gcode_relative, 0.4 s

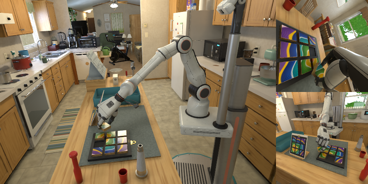R 666 285 87, 39 -21 -90, 54 84 4, 32, tips 22 31 177, 22 103 178, 9 64 89, -15 60 79, -31 59 72. Base. Camera 264 1161 694, 18 -91 -38, -98 -18 -5

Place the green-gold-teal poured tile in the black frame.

G91 G1 X0.8 Y8.2 Z-0.2 A0.0 B-0.6 C-2.5 S16.5
